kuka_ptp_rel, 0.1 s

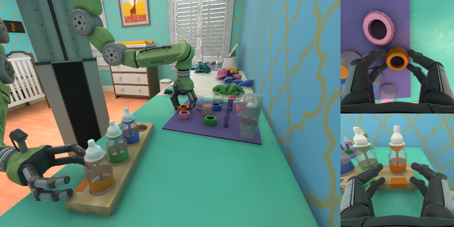R joints -7 1 26 37 -96 62 136, 575 60 58, 51 85 -14, 86 -52 0, 61, tips 18 -38 147, 18 38 147, -18 38 147, -18 -38 147. L joints 57 -26 55 67 40 -119 20, 268 490 28, 0 -1 -100, -80 -61 1, 45, tips 19 30 147, 18 -31 147, -18 -31 147, -18 31 147. Torso joints 718. Base. Camera 925 160 322, -85 33 -40, 38 92 -5

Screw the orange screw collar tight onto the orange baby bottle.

R: GRIP(60.8)
L: GRIP(37.0)
L: SET_thumb({thumb_x 0.0, thumb_y -1.7, thumb_z 0.0})
L: SET_index({index_x 0.0, index_y 1.7, index_z 0.0})
L: SET_middle({middle_x 0.0, middle_y 1.7, middle_z 0.0})
L: SET_ring({ring_x 0.0, ring_y -1.7, ring_z 0.0})
